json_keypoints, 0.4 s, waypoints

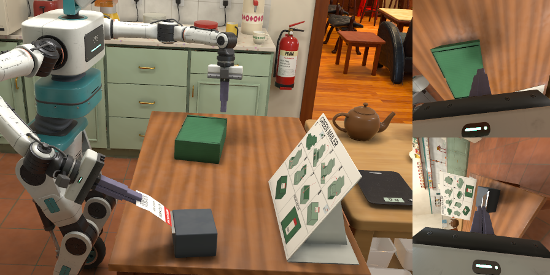R 452 -625 953, 85 22 -47, -46 -12 -88, 0. L 618 78 950, 3 -17 -98, 100 -2 4, 0. Base. Camera 722 -1664 1614, -9 91 -41, 99 12 5
{"right": {"points": [349.3, -651.5, 1009.6, 456.4, -623.4, 962.2, 447.2, -625.7, 944.3]}, "left": {"points": [614.5, 98.7, 1068.2, 628.3, 77.7, 950.4, 608.3, 78.2, 949.7]}, "base": [0.0, 0.0, 0.000]}

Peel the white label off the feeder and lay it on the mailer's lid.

{"right": {"points": [365.7, -555.2, 1022.8, 473.7, -531.0, 975.4, 464.4, -533.0, 957.5]}, "left": {"points": [614.5, 98.8, 1068.1, 628.3, 77.8, 950.3, 608.3, 78.3, 949.6]}, "base": [0.1, 0.0, 0.000]}
